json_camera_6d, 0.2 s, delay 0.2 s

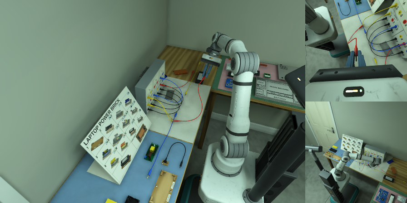R 323 -161 1230, -31 92 25, -80 -39 44, 10. Base. Camera 965, -1 -73 -68
{"arm": {"position": [0.323, -0.161, 1.230], "rotation": [-0.506, 0.064, -0.860, -0.805, -0.393, 0.444], "gripper": 0.010}, "base": [0.000, 0.000, 0.000]}

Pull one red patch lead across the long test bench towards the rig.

{"arm": {"position": [0.332, -0.138, 1.331], "rotation": [-0.459, 0.046, -0.887, -0.834, -0.366, 0.413], "gripper": 0.000}, "base": [0.000, 0.000, 0.000]}
